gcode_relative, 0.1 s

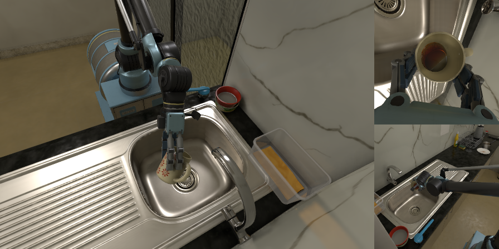R 950 -83 904, 56 -31 -76, 77 -15 62, 79. Camera 1203 -203 1474, -50 33 -80, 47 88 7

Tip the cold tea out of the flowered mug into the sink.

G91 G1 X-0.4 Y-0.3 Z0.8 A-3.7 B-2.1 C-0.1 S59.5
